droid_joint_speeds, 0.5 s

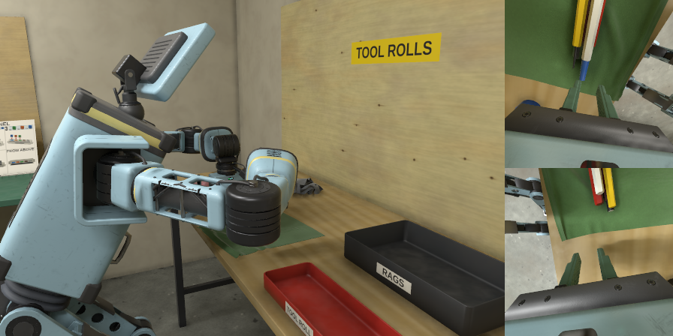R joints 115 60 -83 124 96 -81 -35, 422 -210 76, -2 25 -97, 99 15 2, 32. L joints 114 22 -84 114 85 -96 9, 416 44 62, 0 0 -100, -99 -13 0, 30. Torso joints 346. Base. Camera 11 -1136 501, 37 90 -24, 92 -39 -2

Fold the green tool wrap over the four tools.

[0.06, -0.28, -0.16, 0.13, -0.21, -0.12, 0.43, 0.71, -0.04, 0.05, -0.01, 0.24, -0.02, -0.01, 0.19, 0.73, 0.000, 0.000, 0.000, 0.000]
